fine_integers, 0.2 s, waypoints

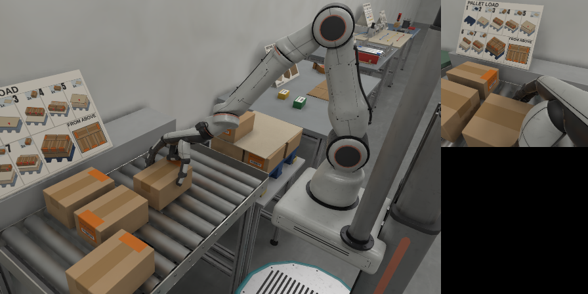R 568 252 149, 1 48 -88, 100 1 2, 112, tips 20 2 177, 34 134 178, 9 134 178, -14 58 84, -30 58 76. Base. Camera -65 935 816, 45 -73 -51, -82 -56 9
56761,25152,14932,-19285,-19675,-5148,11151,2035,155,17697,3352,13435,17822,888,13436,17785,-1413,5791,8403,-3034,5796,7572,0,0,0

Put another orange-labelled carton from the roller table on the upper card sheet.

56854,24927,17823,-19284,-19680,-5166,9656,2239,3444,17621,3279,11778,17943,817,11735,17693,-1370,5850,8115,-2984,5850,7363,2,0,-1
